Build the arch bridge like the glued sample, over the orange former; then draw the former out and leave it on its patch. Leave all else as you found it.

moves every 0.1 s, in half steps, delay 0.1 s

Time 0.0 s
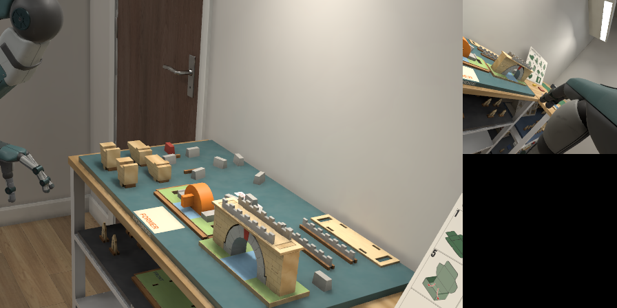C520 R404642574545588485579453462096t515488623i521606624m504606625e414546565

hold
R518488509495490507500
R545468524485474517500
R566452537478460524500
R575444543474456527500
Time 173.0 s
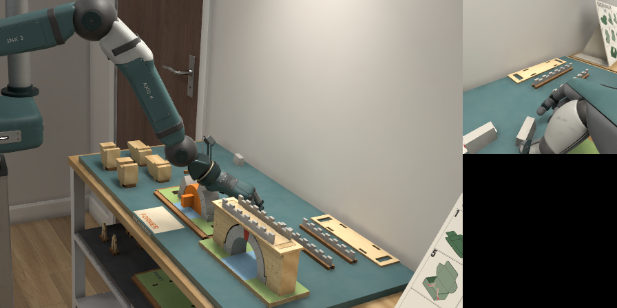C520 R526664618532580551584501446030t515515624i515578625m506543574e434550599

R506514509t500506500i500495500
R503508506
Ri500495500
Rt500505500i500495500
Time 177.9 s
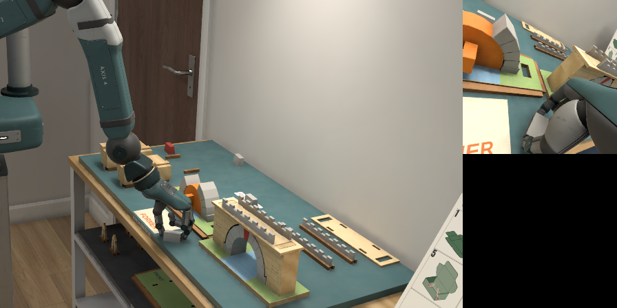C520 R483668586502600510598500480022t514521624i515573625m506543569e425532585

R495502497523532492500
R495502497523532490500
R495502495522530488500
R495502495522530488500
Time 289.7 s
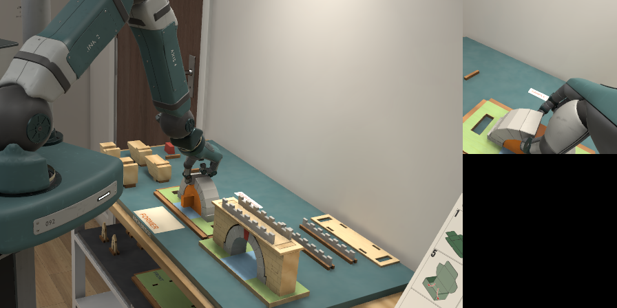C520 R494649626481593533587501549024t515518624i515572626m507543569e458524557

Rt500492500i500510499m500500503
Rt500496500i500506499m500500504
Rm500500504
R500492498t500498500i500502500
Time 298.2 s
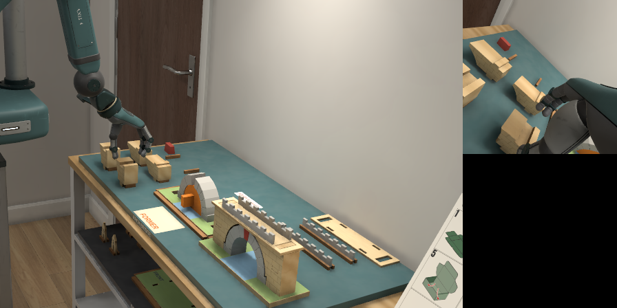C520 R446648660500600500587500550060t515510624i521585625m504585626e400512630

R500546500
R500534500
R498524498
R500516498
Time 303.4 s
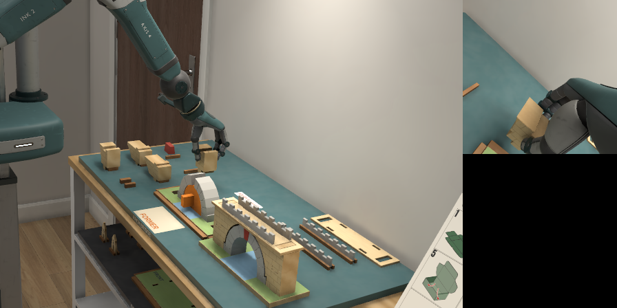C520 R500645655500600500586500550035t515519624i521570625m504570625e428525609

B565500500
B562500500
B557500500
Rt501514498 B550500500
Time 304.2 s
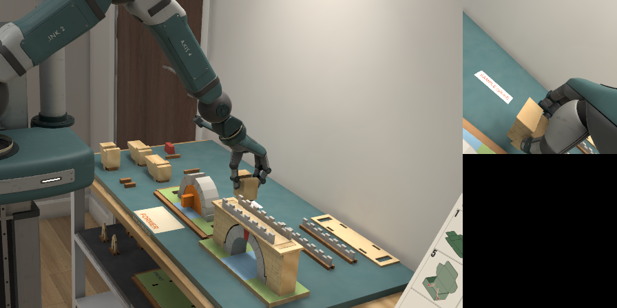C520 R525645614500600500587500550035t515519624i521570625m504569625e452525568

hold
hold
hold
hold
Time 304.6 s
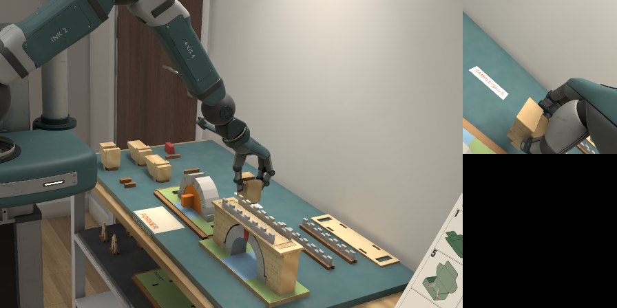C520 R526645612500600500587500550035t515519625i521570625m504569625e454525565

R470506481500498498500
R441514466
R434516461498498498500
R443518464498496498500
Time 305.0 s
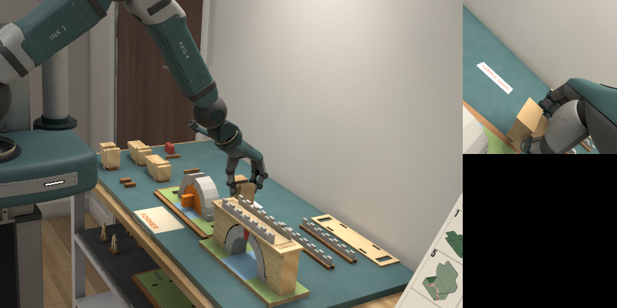C520 R520647608501600500586499551035t515519625i521570625m504569625e452523564

R456516471
R468516481
R482514491
R493514497
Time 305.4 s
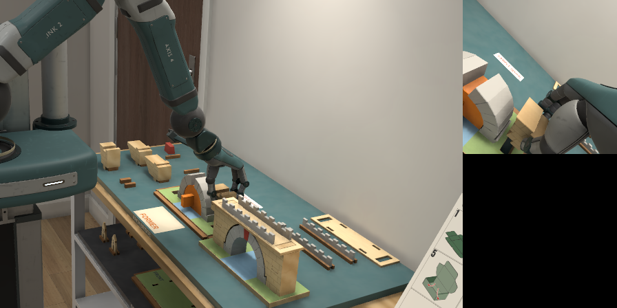C520 R510651601502600499585499552035t515519625i521570625m504569625e450521563

R500510498
hold
hold
R498500500
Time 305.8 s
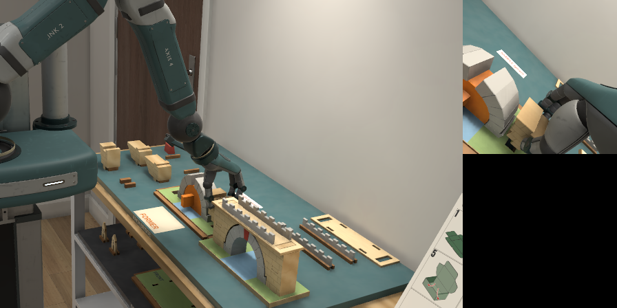C520 R509653601502600499585499552035t515519625i521570625m504569625e451522564

hold
R500500500
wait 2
R500502500
R500506498
R500508498
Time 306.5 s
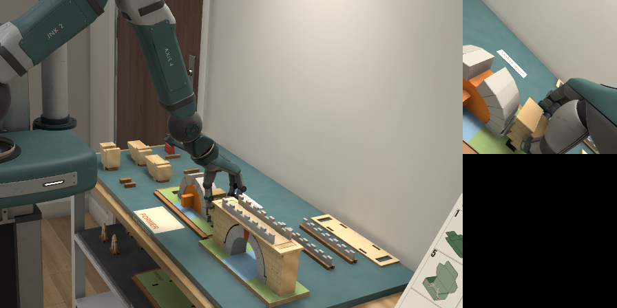C520 R509653601502600499585499552035t515519625i521570625m504569625e451522564

R502508500
R502508500
R500508500
R500510500500502500500
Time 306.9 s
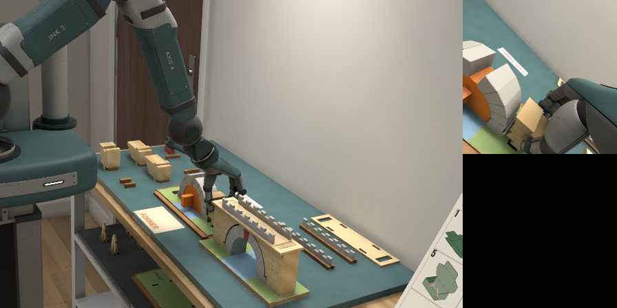C520 R509655601502600498585499552035t515519625i521570625m504569625e452523564

R500510500
R498510498500500500500t502514497i499492498m501492497
R498510498
R500512500
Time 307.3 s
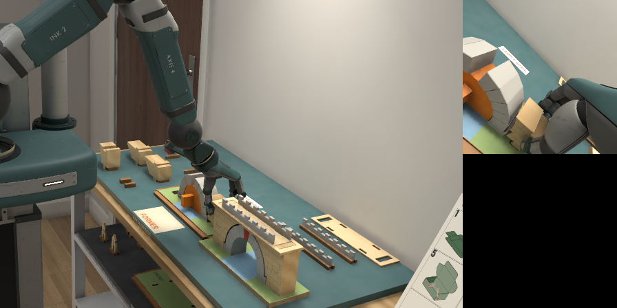C520 R509657601502600499586499552035t515519625i521569625m504569625e453525565

R500510500
R500506500
hold
hold
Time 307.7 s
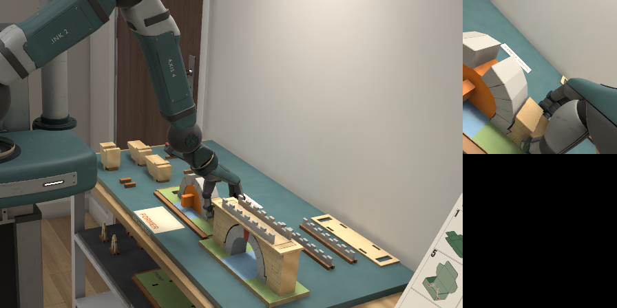C520 R509659601501600499585499552035t516519624i520569625m505569625e454527565

R500500498
hold
Rt500507499i500497499m500497499
Rt500499500i500499500m500499500
Rt500498500i500502500m500502500
Rt500496500i500504500m500504500
Rt500491500i500512500m500513500
Rt499489500i500514500m500515500
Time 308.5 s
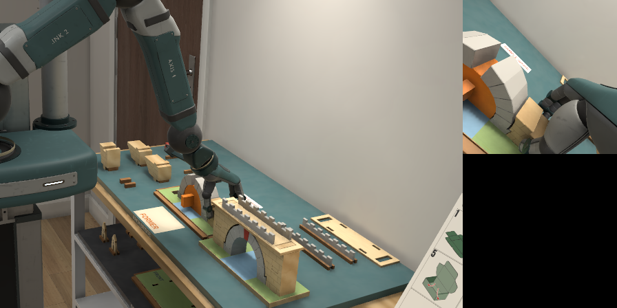C520 R509659601502600499585499552039t516516624i521571625m505571625e455527565

Rt499494500i500511500m500511500
Ri500505500
Rt500501500
hold
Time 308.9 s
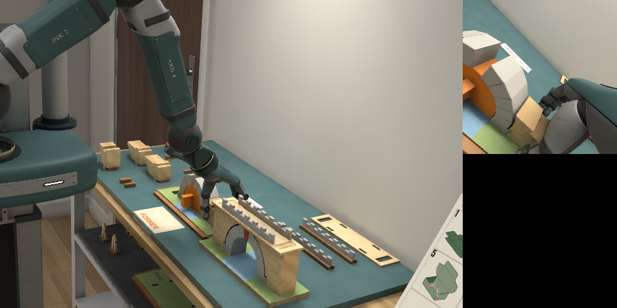C520 R509660601501600499585499552061t515508624i521585625m504585625e455527565

R500490500
R500474500
R500458498503508506500
R499448496507520515500
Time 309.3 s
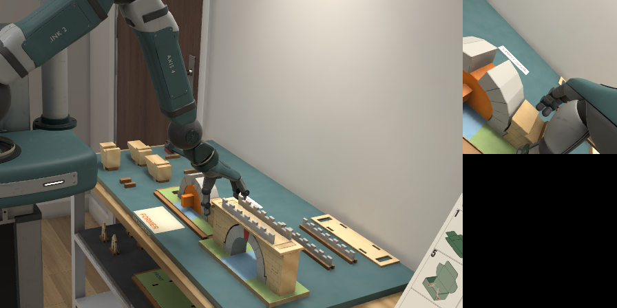C520 R509656601501600499586500551061t515509624i521585625m504585625e453525565

R503446493511532525500
R504450491512542530500
R502452489512548534500
R502452489510552535500
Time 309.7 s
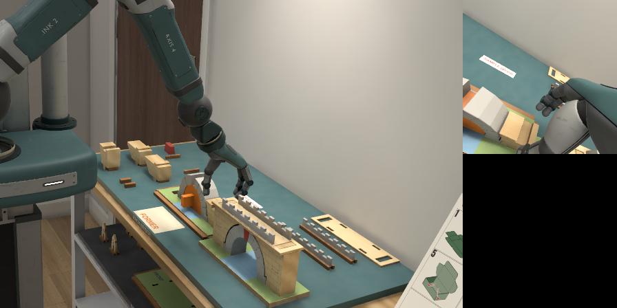C520 R509645600483598509595514527061t515509624i521585625m504585625e448517560

R502452487508552533500
R499452486508552531500
R497452482505552530500
R494454481503554528500
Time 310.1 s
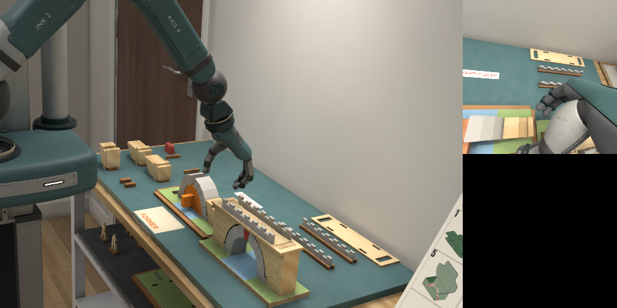C520 R508634598467591526593536491061t515509624i521585625m504585625e444513557

R492458477501554526500
R488464470501554526500
R485470464498556525500
R481476461496556523500
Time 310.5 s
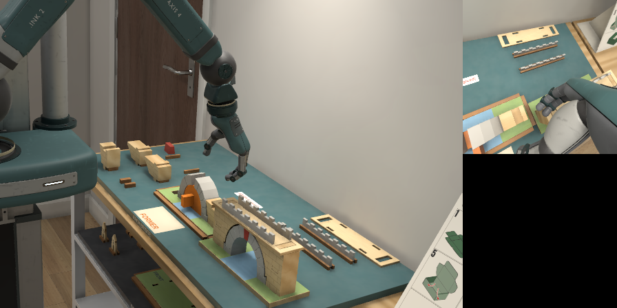C520 R506625593464583541572553456061t515509624i521585625m504585625e441509553

R478482459494556523500
R478488455492556524500
R476494456492556522500
R474498456489556520500
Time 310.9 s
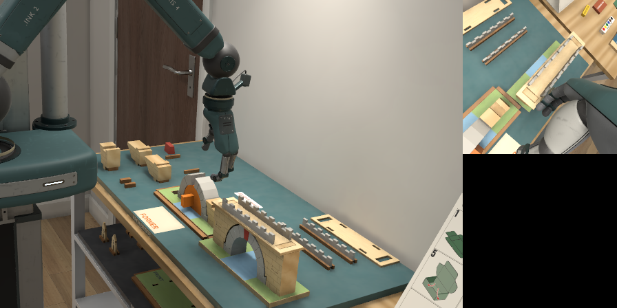C520 R501621584470580552537560429061t515509624i521585625m504585625e439507549

R474500456487556521500
R474502458485554519500
R475506460483554519500
R475508462481556520500
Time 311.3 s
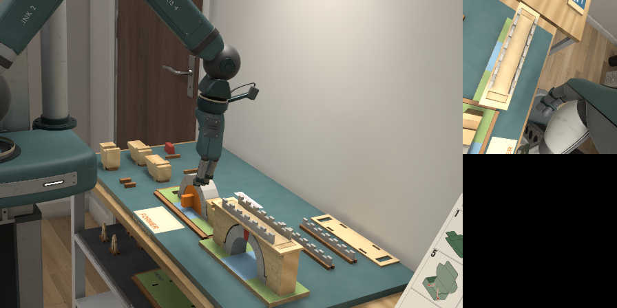C520 R496621574482581555495555417061t515509624i521585625m504585625e439506547

R475514464479554518500
R476520466479554518500
R479528473475552517500
R484538480473550517500
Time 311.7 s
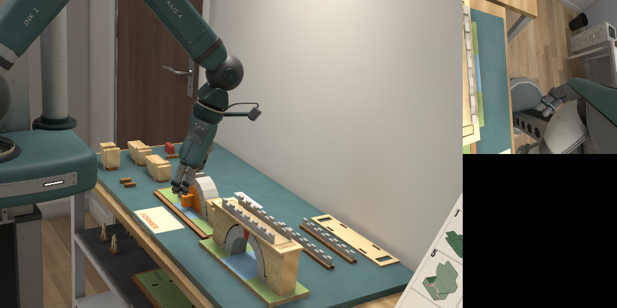C520 R491625565492588547454538420061t515509624i521585625m504585625e441508546

R490544488469550518500
R493550493464548517500
R493548497466544514500
R493544497468538512500
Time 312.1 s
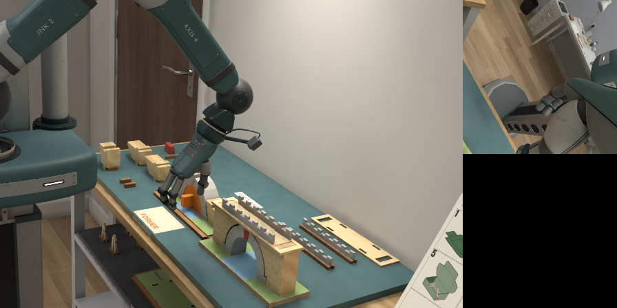C520 R489635562494596527423513437061t515509624i521585625m504585625e451516549

R495532497475526509500
R498514498489512504500
hold
hold
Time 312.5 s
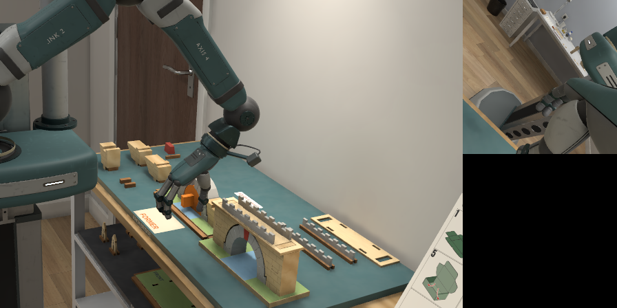C520 R489641561492599514414500449061t515509624i521585625m504585625e458524552

hold
hold
hold
R500500498
hold
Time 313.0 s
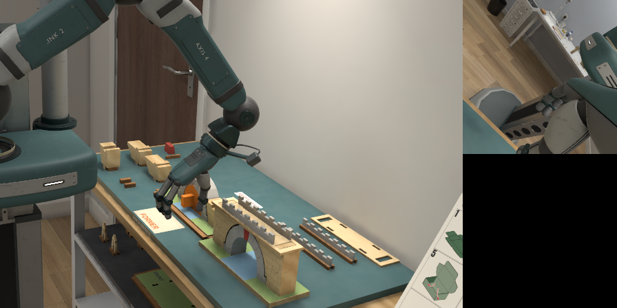C520 R489641561492599514414500449061t515509624i521585625m504585625e458524552

hold
R500500500
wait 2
B496500500
B489500500
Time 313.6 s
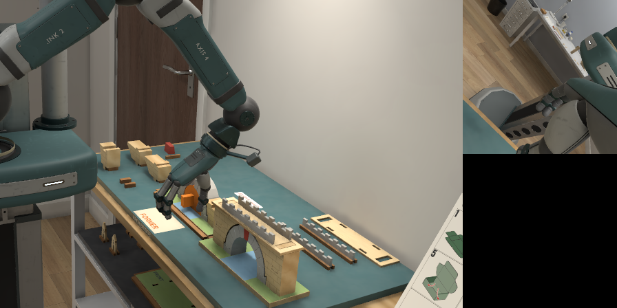C520 R489641561492599514414500449061t515509624i521585625m504585625e458524552

B481500500
B474500500
B467500500
B460500500
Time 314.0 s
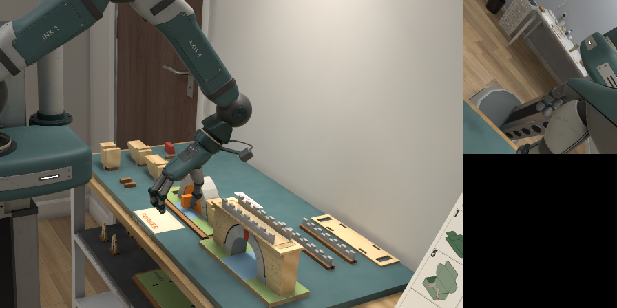C520 R484641569492599514414500449061t515509624i521585625m504585625e454524559

B453500500
B448500500
B443500500
R500500500 B438500500
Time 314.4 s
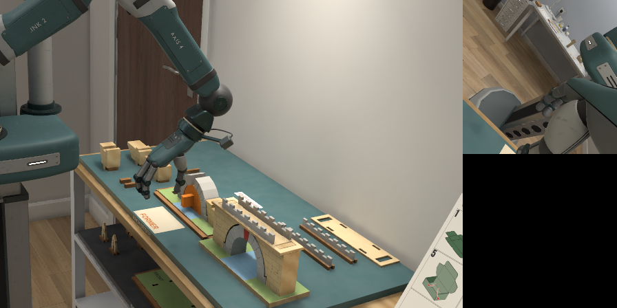C520 R473641587492599514414500449061t515509624i521585625m504585625e444524576

B435500500
B432500500
B430500500
B429500500
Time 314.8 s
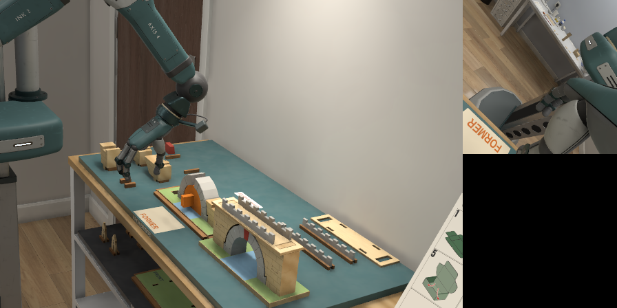C520 R459641612492599514414500449061t515509624i521585625m504585625e430524600

B430500500
B430500500
B431500500
B433500500
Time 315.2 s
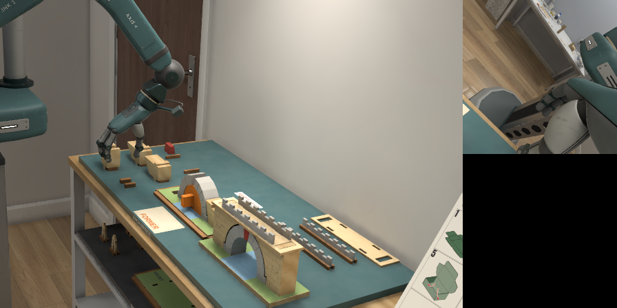C520 R443641639492599514414500449061t515509624i521585625m504585625e414524627

B437500500
B441500500
B446500500
B451500500
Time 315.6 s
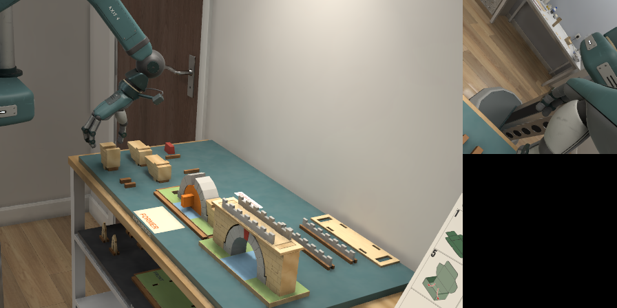C520 R429641662492599514414500449061t515509624i521585625m504585625e400524651

B457500500
B463500500
B470500500
B478500500
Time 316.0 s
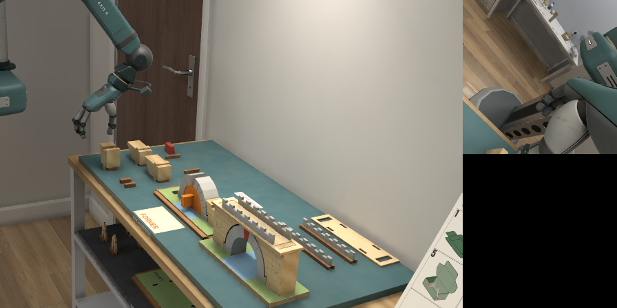C520 R420641678492599514414500449061t515509624i521585625m504585625e390524668

B486500500
B493500500
hold
hold
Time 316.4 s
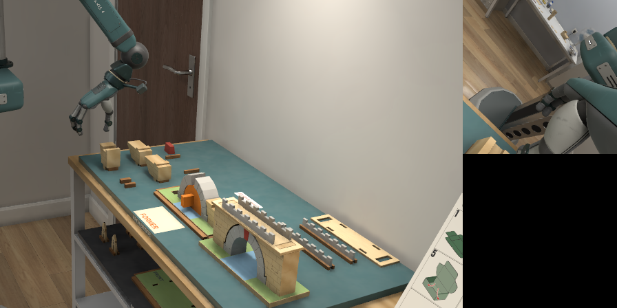C520 R417641683492599514414500449061t515509624i521585625m504585625e387524674

hold
hold
R528512511
R557524522498502498500
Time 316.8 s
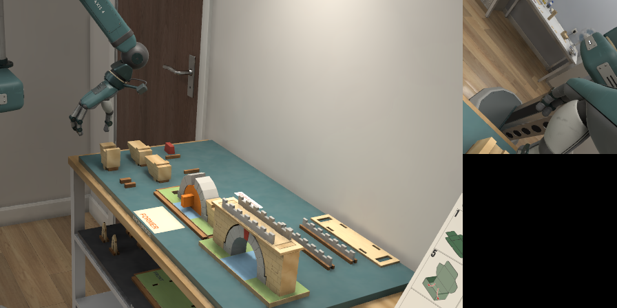C520 R418641683492599514414500449061t515509624i521585625m504585625e387524674

R557534522
R539536515
R518522507
R505506503
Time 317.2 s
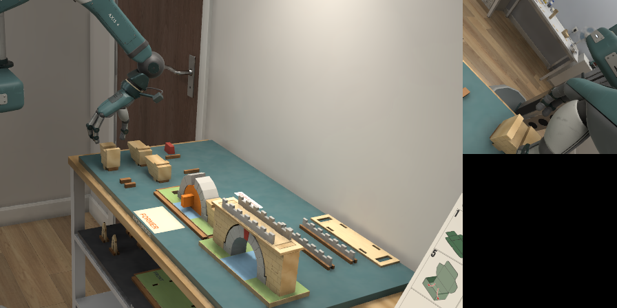C520 R429648687492599513413500450061t515509624i521585625m504585625e394534677

hold
hold
R498524500
R498546502500498500500
